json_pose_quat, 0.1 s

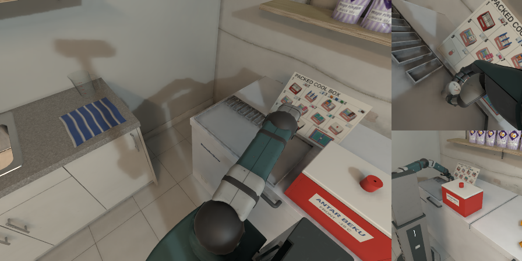R 232 -740 59, 2 1 -100, 18 -98 0, 33, tips 15 22 124, 24 70 125, 7 70 125. Base. Head -41 48. Camera 0 121 865, 51 -43 -74, -65 -76 0
{"arm": {"position": [0.232, -0.740, 0.059], "rotation": [0.002, -0.996, -0.092, -0.009], "gripper": 0.033, "thumb": [0.015, 0.022, 0.124], "index": [0.024, 0.070, 0.125], "middle": [0.007, 0.070, 0.125]}, "base": [0.000, 0.000, 0.000], "head": [-0.707, 0.839]}

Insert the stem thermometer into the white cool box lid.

{"arm": {"position": [0.232, -0.741, 0.079], "gripper": 0.017, "thumb": [0.016, 0.038, 0.120], "index": [0.023, 0.061, 0.124], "middle": [0.006, 0.062, 0.123]}, "head": [-0.709, 0.839]}
